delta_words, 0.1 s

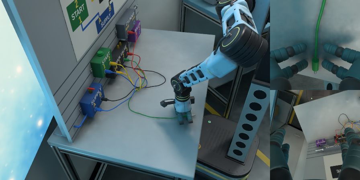R 298 225 1189, 0 100 0, -53 0 -85, 112, tips 19 -66 131, 19 66 131, -19 66 131, -19 -66 131. L 150 838 701, 6 100 0, -9 0 100, 26, tips 19 21 109, 19 -21 109, -19 -21 109, -19 21 109. Base. Camera 835, -5 68 73, 100 7 0

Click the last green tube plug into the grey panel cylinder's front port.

R right 1 tipaway 0 L down 6 tipaway 0t500501500i500500500m500500500r500501500 B500500500
